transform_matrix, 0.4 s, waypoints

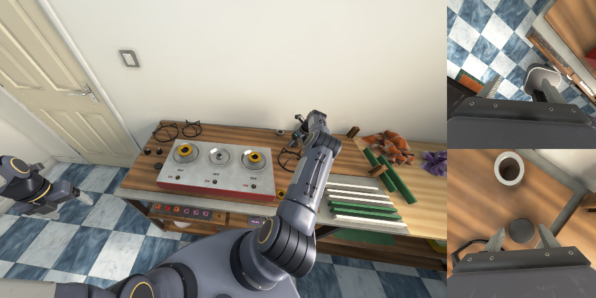R 529 -661 857, 20 4 -98, 18 -98 0, 72. L 384 408 1024, 0 0 -100, 18 -98 0, 88. Base. Head -18 49. Camera 47 -26 1545, 62 -21 -75, -32 -95 0
right matrix: 0.963 0.180 0.202 0.529 0.176 -0.984 0.040 -0.661 0.206 -0.002 -0.979 0.857; gripper: 0.072
left matrix: 0.983 0.181 -0.003 0.384 0.181 -0.983 -0.004 0.408 -0.003 0.004 -1.000 1.024; gripper: 0.088
base: 0.000 0.000 0.000
head: -0.322 0.852

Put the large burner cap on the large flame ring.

right matrix: 0.964 0.180 0.195 0.528 0.175 -0.984 0.041 -0.661 0.200 -0.005 -0.980 0.854
left matrix: 0.982 0.188 0.000 0.384 0.188 -0.982 -0.004 0.408 -0.001 0.004 -1.000 1.024
head: -0.320 0.851
